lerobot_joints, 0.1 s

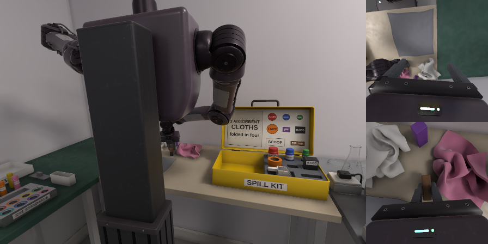R joints 44 -3 -70 61 -34 -61 -87, 543 129 44, 46 7 -88, 16 -99 0, 21. L joints 144 59 -140 117 -77 21 124, 419 312 311, 0 0 -100, 26 97 0, 110. Torso joints 819. Base. Camera -508 -256 450, 94 27 -22, 27 -96 -5
{"right_j1.pos": 44.1, "right_j2.pos": -3.3, "right_j3.pos": -70.4, "right_j4.pos": 61.0, "right_j5.pos": -33.7, "right_j6.pos": -61.3, "right_j7.pos": -86.9, "right_grip.pos": 19, "left_j1.pos": 143.5, "left_j2.pos": 59.2, "left_j3.pos": -140.2, "left_j4.pos": 117.4, "left_j5.pos": -77.4, "left_j6.pos": 20.8, "left_j7.pos": 124.3, "left_grip.pos": 100, "t1.pos": 819.0, "forward.pos": 0.0, "left.pos": 0.0, "turn_left.pos": 0.0}

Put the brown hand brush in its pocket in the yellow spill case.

{"right_j1.pos": 39.4, "right_j2.pos": -3.4, "right_j3.pos": -66.0, "right_j4.pos": 62.9, "right_j5.pos": -25.2, "right_j6.pos": -64.4, "right_j7.pos": -98.8, "right_grip.pos": 12, "left_j1.pos": 143.6, "left_j2.pos": 59.1, "left_j3.pos": -140.2, "left_j4.pos": 117.4, "left_j5.pos": -77.4, "left_j6.pos": 20.9, "left_j7.pos": 124.3, "left_grip.pos": 100, "t1.pos": 818.4, "forward.pos": -0.1, "left.pos": -0.1, "turn_left.pos": 0.0}
